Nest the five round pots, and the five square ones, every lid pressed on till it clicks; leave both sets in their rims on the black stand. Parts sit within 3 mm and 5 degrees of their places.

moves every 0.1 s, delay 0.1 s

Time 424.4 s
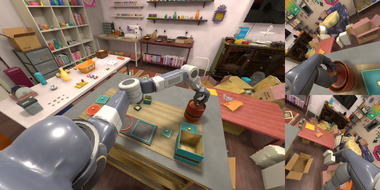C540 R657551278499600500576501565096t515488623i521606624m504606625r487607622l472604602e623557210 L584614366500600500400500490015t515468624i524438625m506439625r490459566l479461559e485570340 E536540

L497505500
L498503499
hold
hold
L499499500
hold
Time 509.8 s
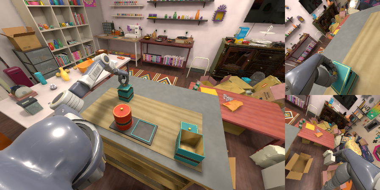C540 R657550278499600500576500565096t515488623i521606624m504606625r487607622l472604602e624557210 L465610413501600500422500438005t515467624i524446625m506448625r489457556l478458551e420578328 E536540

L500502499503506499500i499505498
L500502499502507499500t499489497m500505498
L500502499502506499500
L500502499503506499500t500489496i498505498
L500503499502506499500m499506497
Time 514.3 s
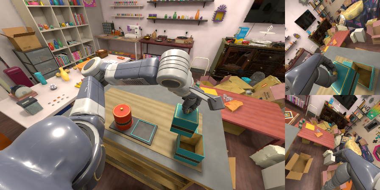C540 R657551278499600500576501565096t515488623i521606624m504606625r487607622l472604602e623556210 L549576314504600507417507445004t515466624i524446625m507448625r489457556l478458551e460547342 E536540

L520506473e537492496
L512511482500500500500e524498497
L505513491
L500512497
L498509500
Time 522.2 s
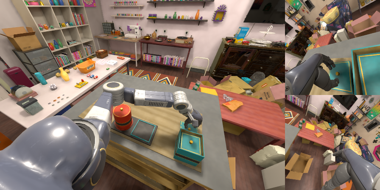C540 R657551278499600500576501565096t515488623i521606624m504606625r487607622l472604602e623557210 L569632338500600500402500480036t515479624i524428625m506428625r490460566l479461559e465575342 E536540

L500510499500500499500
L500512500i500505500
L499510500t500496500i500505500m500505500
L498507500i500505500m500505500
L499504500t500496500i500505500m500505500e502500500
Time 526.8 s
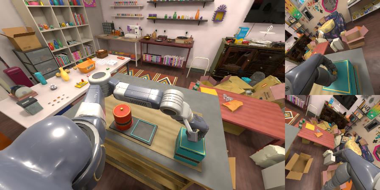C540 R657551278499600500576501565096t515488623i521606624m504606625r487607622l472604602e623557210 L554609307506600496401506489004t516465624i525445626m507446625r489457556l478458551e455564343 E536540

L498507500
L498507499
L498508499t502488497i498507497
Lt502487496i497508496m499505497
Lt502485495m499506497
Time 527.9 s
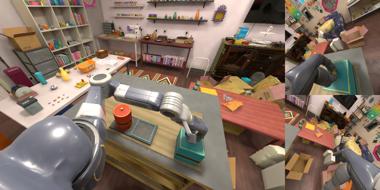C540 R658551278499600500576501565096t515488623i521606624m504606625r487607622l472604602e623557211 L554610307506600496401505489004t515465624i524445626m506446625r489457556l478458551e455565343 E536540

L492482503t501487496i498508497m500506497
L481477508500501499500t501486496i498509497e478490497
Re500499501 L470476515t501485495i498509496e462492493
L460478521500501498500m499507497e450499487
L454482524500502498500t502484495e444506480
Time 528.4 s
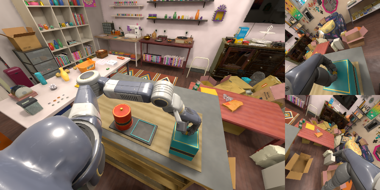C540 R657550278499600500576501565096t515488623i521606624m504606625r487607622l472604602e623556210 L542600314507600496401507490004t515465624i525446626m507446625r489457556l478458551e438562340 E536540

L452486525e444512475
L451490526500502499500e448517470
L451494526500502498500e453521466
L451497526e462523466
L453499525500501499500e469521467
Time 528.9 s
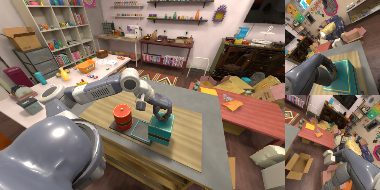C540 R657550278499600500576501565096t515488623i521606624m504606625r487607622l472604602e624556210 L516596328510599496401510493004t515464624i525445626m506446625r489457556l478458551e411571322 E536540

L456502523500502499500e477518470
L465506518e485514477
L476509512500501500500e491512484
L488511506e496510491
L496512501e500507496
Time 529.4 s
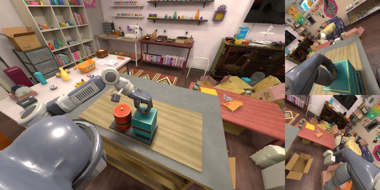C540 R658550278499600500576501565096t515488623i521606624m504606625r487607622l472604602e624556210 L500600337512599496401511495004t515464624i525445626m506446625r489457556l478458551e403580310 E536540

L500509499e501505499
L500505499e502503501
L499502499500500500500e501501501
L499501499e501500501
Le501500501
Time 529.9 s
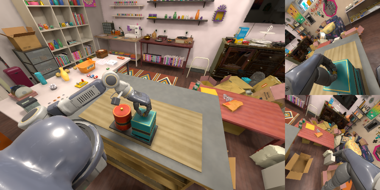C540 R657550278499600500576500565096t515488623i521606624m504606625r487607622l472604602e624556210 L500604337511599495401511495004t515464624i525445626m506446625r489457556l478458551e403582309 E536540

hold
hold
hold
hold
L500498498
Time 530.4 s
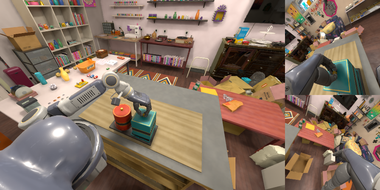C540 R657550278499600500576501565096t515488623i521606624m504606625r487607622l472604602e624556210 L500604337511599495401511495004t515464624i525445626m506446625r489457556l478458551e403582309 E536540

L501498498
hold
hold
L499499499
hold
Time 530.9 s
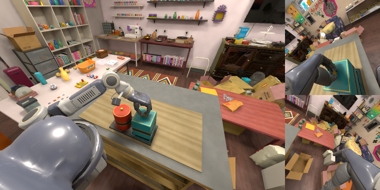C540 R657550278499600500576501565096t515488623i521606624m504606625r487607622l472604602e624556210 L501604337511599496401511495004t515464624i525445626m506446625r489457556l478458551e403582309 E536540

hold
hold
hold
hold
hold
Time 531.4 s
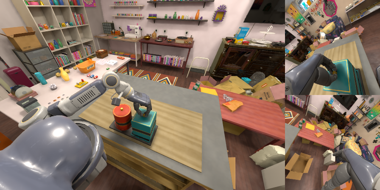C540 R657550278499600500576501565096t515488623i521606624m504606625r487607622l472604602e624556210 L500604337511599495401511495004t515464624i525445626m506446625r489457556l478458551e403582309 E536540

hold
Lt503485494i497510496m500507496
hold
hold
hold
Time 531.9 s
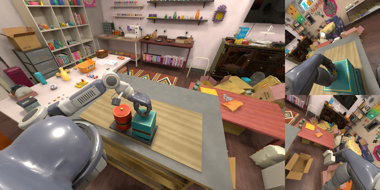C540 R657550278499600500576501565096t515488623i521606624m504606625r487607622l472604602e624556210 L500604337511599495401511495004t517465624i524445626m507447625r489457556l478458551e403582309 E536540

hold
hold
hold
hold
hold
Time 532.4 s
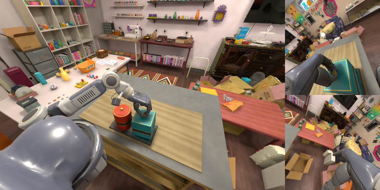C540 R657550278499600500576501565096t515488623i521606624m504606625r487607622l472604602e624556210 L500604337511599495401511495004t517465624i524445626m507447625r489457556l478458551e403582309 E536540

hold
L499498499500501500500
L499498499501502501500
L499498499501503501500
L499498499501503501500
L498498500501503501500
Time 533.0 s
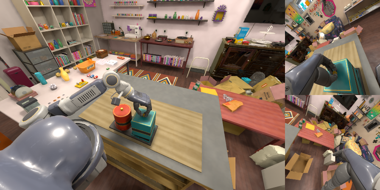C540 R657550278499600500576500565096t515488623i521606624m504606625r487607622l472604602e624556210 L500604337510599496401510498004t517465624i524445626m507447625r489457556l478458551e404582310 E536540

L498498500501502501500
L499498499501501501500
hold
hold
hold
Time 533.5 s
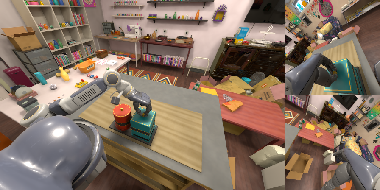C540 R657550278499600500576500565096t515488623i521606624m504606625r487607622l472604602e624556210 L500603337508600497400508501004t517465624i524445626m507447625r489457556l478458551e404581311 E536540

L499499499500501500500
L499501499500502500500t501484495m499506497
L499502500500502500500
L499502500500502500500
L499503499
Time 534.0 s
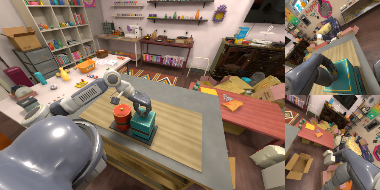C540 R657550278499600500576501565096t515488623i521606624m504606625r487607622l472604602e624556210 L500605337508600497400508504004t516465624i524445626m506447625r489457556l478458551e404582311 E536540

L499504498500501500500
L499504499
L499503499
L500502499
L501501498e500499501
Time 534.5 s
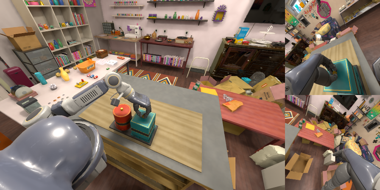C540 R657550278499600500576500565096t515488623i521606624m504606625r487607622l472604602e624556210 L500607337508600497400508505004t516464624i524445626m506447625r489457556l478458551e405583310 E536540

Le499498501
hold
L499499499
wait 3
L499500499t501488496i498508497m500504498
L499499499t500496499i499503499m500502499
L499498499t500501500i500499500m500499500
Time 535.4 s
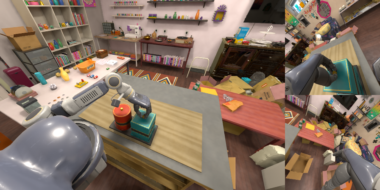C540 R657550278499600500576500565096t515488623i521606624m504606625r487607622l472604602e624556210 L500607337508600497400508505004t516464624i524444626m506446625r489457556l478458551e404583311 E536540

L499497499t500502500i500498500m500498500
L499494499t500503500i500497500m500497500
L499489499t500504500i500497500m500496500
L499485499t500502500
L500483499i500497500m500496500r500501502l500501501
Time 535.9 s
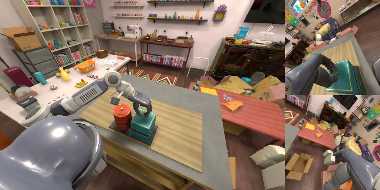C540 R657550278499600500576500565096t515488623i521606624m504606625r487607622l472604602e624556210 L500603337508600497400508504013t516469624i524440626m506441625r489457556l478458551e405581312 E536540

L500488499r500502506l501502505
Lt499499500r500502504l501501504
Lm500499500r500502507l501502504
Ll501501504
L499497499t500504500i499497499m500496500r500501505l501501504
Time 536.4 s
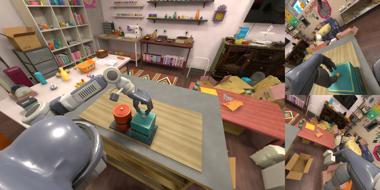C540 R658550278499600500576501565096t515488623i521606624m504606625r487607622l472604602e624556210 L500600337508600497400508505015t515468624i524438626m506439625r490460563l479461556e405579313 E536540

L500486499t500512500i499488499m500488500l500500503e500489504
L500473499t500517500i500483500m500483500e500481507
L499467499i500486500m500486500l500500501e502478509
L499467499e502481508
L500474499
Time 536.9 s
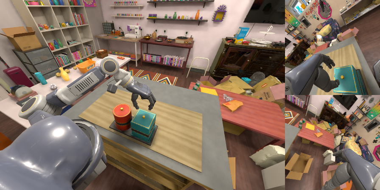C540 R658551278499600500576501565096t515488623i521606624m504606625r487607622l472604602e624556210 L500587337508600497400508505048t515484624i524421625m506421625r490460566l478461560e405571316 E536540

L500483499
L499492499
hold
hold
hold
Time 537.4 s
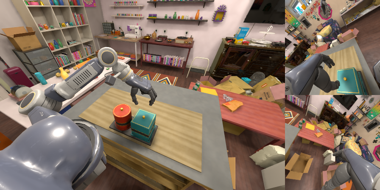C540 R658551278499600500576501565096t515488623i521606624m504606625r487607622l472604602e624557210 L500583337508600497400508505050t515486624i524421625m506421625r490460566l478461560e406568317 E536540

hold
hold
L499500500
hold
hold
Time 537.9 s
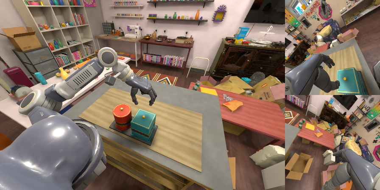C540 R657551278499600500576500565096t515488623i521606624m504606625r487607622l472604602e624557210 L500583337508600497400508505050t515486624i524421625m506421625r490460566l478461560e406569317 E536540

hold
hold
hold
hold
hold
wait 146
done
